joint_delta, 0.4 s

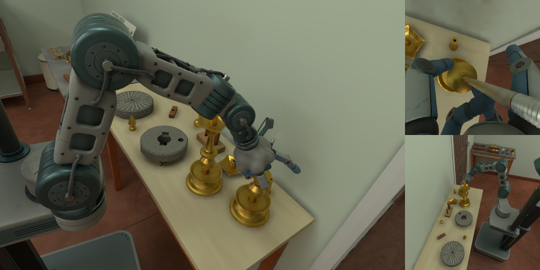R joints 70 -66 14 112 6 25 103, 589 -223 180, 47 -13 -88, -35 -94 -5, 52, tips 0 -60 159, 93 0 158, 0 11 155, 23 0 99. Torso joints 571. Base. Camera 178 -577 698, 38 70 -61, 90 -41 10

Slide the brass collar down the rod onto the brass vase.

R500502526517497455505485t500510500i500500500m500488493r500500500
